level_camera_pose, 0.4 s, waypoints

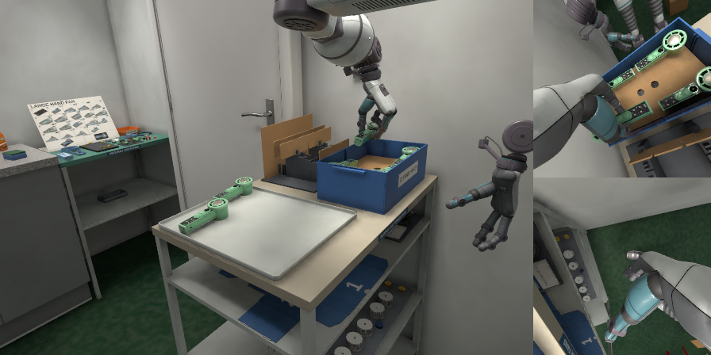R 505 448 810, -81 57 -11, 58 81 -9, 119, tips 21 -14 152, 30 130 154, 6 130 155. L 325 251 1117, -25 91 34, -75 -40 52, 11, tips 22 -36 152, 24 -79 155, 9 -56 78. Base. Camera 1237, -2 33 94, 100 7 0
R626612452419557489558581491119t500500500i500500500m500500500 L581563529475591534425460552011t500500500i500500500m500500500 B500500500

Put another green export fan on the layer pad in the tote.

L581575530475590535425459552000t503485496i502516495m500501501
